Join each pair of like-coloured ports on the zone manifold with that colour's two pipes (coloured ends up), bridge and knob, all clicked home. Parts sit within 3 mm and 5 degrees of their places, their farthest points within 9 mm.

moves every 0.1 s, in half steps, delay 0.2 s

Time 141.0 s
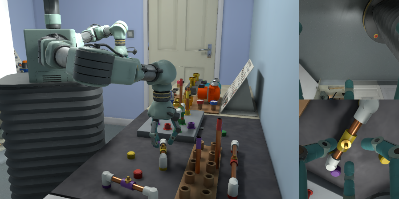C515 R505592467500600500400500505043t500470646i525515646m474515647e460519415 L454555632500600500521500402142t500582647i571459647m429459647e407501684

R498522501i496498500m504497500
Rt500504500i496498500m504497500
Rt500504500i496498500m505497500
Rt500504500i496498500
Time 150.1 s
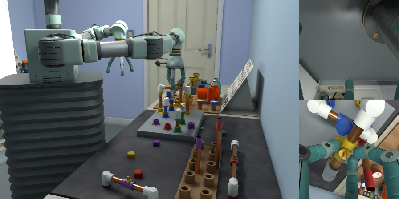C515 R527565580500600497532503595019t500475646i508511642m493511642e496513519 L454555633500600500521500402142t500582647i571459647m429459647e407501684

R527438402502478499500t500502501i508501504m490501504
R533458375502470499500t500500501i509501504m489501504
R538480357502466499500i507501503
R540492350500464500500m495500501e512498375
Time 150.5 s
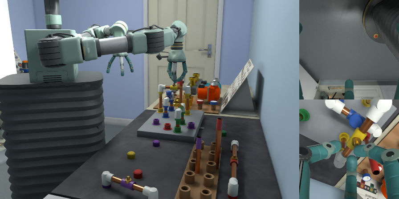C515 R529557576500600496528503596018t500478645i511511643m491511643e497506513 L454555633500600500521500402142t500582647i571459647m429459647e407501684

R540498350501462502500i503500501m497500501e504504377
R540502350501462502500
R540506350501462502500
R540506350500464500500
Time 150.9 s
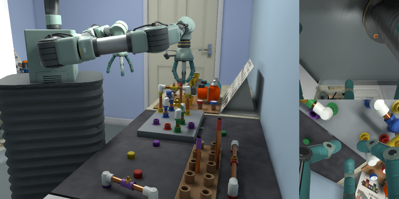C515 R536553551501600498508502600029t500477646i519512646m481511646e500505492 L454555632500600500521500402142t500582647i571459647m429459647e407502684

R542510349500464500500
R542512349500464500500
R542516349502462501500
R540518350502462501500
